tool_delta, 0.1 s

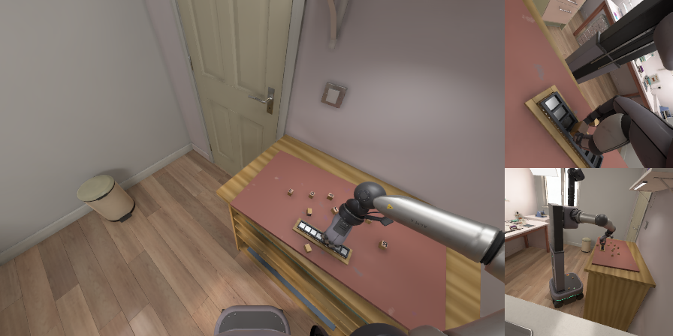R 244 573 212, -3 97 24, -61 17 -77, 8, tips 13 24 104, 13 53 105, 5 37 53, -8 36 48. Base. Head 0 48. Camera 1488, 0 74 67, 100 0 0

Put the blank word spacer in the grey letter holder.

R500501501500504500492t500507499i501492498m500500500r500500500 B500500500
